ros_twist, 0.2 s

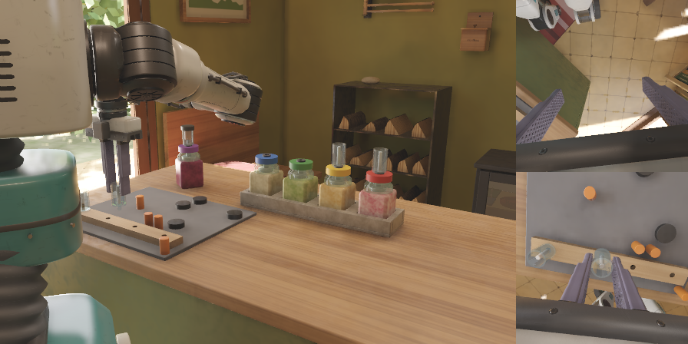R 445 -220 95, 0 0 -100, -78 -63 0, 31. L 316 198 289, 0 0 -100, 0 100 0, 128. Base. Camera -701 -144 439, 91 -33 -27, -34 -94 0

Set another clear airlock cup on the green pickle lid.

right_twist: {linear: {x: -0.023, y: -0.210, z: 0.071}, angular: {x: 0.00, y: -0.01, z: 0.02}}
right_gripper: {position: 0.028}
left_twist: {linear: {x: 0.000, y: 0.000, z: 0.000}, angular: {x: 0.00, y: 0.00, z: 0.00}}
left_gripper: {position: 0.128}
cmd_vel: {linear: {x: 0.000, y: 0.000}, angular: {z: 0.00}}
